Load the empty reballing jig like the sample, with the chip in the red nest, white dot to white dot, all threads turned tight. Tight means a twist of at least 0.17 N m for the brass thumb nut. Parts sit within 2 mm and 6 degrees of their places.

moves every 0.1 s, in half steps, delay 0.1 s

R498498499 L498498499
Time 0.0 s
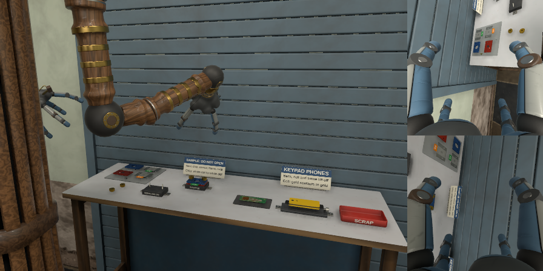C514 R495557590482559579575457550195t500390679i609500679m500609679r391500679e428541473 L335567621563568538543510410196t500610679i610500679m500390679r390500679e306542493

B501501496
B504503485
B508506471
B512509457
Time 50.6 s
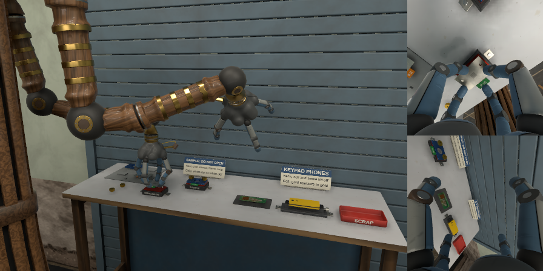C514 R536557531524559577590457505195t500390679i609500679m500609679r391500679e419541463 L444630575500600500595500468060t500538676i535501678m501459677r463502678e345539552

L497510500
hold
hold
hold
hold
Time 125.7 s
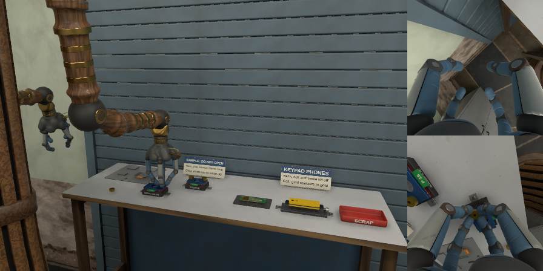C514 R454632576500600501401500514018t500480679i519499679m500518678r481501679e413540483 L315603642495589545594519473080t500550679i550500679m500451679r450500678e280528515

R500498497500594500500i478501487
R500498497500594500500
R500498497500594500500i479500488m500480488
R500498497500592500500
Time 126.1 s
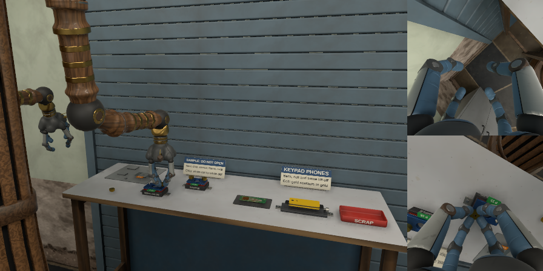C514 R454632576501600501436500577017t500481678i518500678m500518678r482501679e411540483 L315603642495589545594519473080t500550679i550500679m500451679r450500678e280528515

R500498497499592502500e487496510
R498498496499594502500
R498496496500596500500e484498510
R498496496500598500500
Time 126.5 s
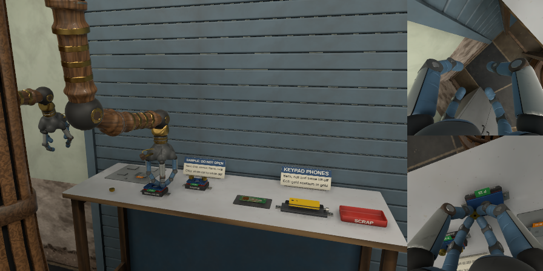C514 R454632576500600500503500600017t500481678i518500678m500518678r482501679e408539485 L315603642495589545594519473080t500550679i550500679m500451679r450500678e280528515

R498498496500598500500
R498498496500598500500e478494516
R498496496500600500500
R498496496500602500500e466490524
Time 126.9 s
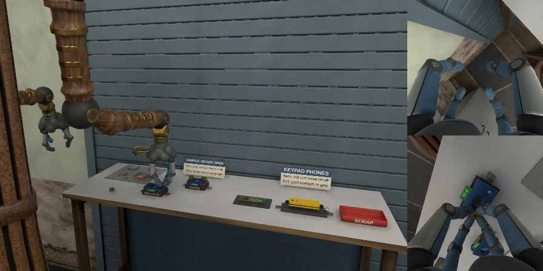C514 R454632576500600500571500570017t500481678i519500678m501518678r482502679e404538488 L315603642495589545594519473080t500550679i550500679m500451679r450500678e280528515

R498496499500602500500
R498496499500602500500e454484535
R500496497501604498500
R498496499501604498500
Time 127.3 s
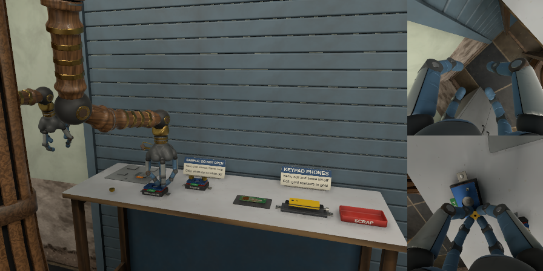C514 R454632576500600500600500499017t500481678i519500679m501518678r482502679e395535495 L315603642495589545594519473080t500550679i550500679m500451679r450500678e280528515

R498496499500602500500e447470555
R498496499500602500500
R498496499500604500500
R498496499498604499500
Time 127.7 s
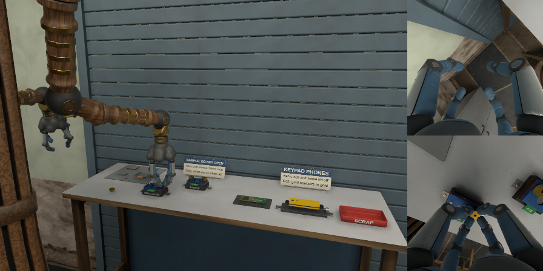C514 R454632576499600500576501435017t500481678i519500679m501518678r482502679e386530504 L315603642495589545594519473080t500550679i550500679m500451679r450500678e280528515

R500496497498604499500
R500496497498602499500
R500496497500602500500i478502487m498480488r523499486
R500496497500604500500
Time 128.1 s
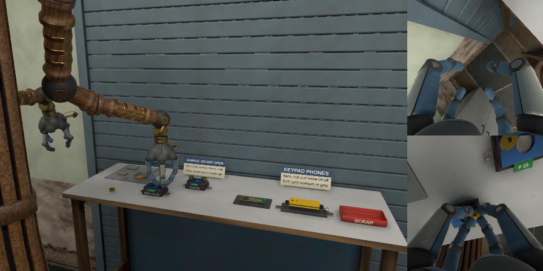C514 R454632576499600500497500400017t500481678i519499679m501518678r482502679e377518521 L315603642495589545594519473080t500550679i550500679m500451679r450500678e280528515

R500496497498604499500
R500496497498602499500e494452556
R500496497498576499500
R500496497498534499500
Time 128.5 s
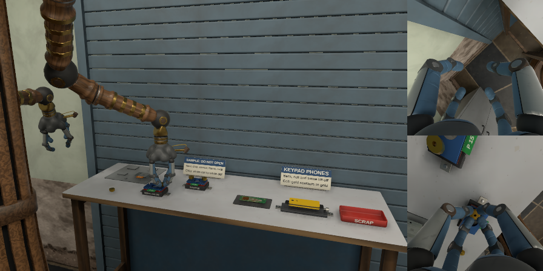C514 R454632576499600501428500430017t500481678i519500679m501518678r482501679e376509532 L315603642495589545594519473080t500550679i550500679m500451679r450500678e280528514

hold
hold
Rt500511494i484501491m499486492r516500491
R500496497500496500500t500503499i495500498m500496498r505500498
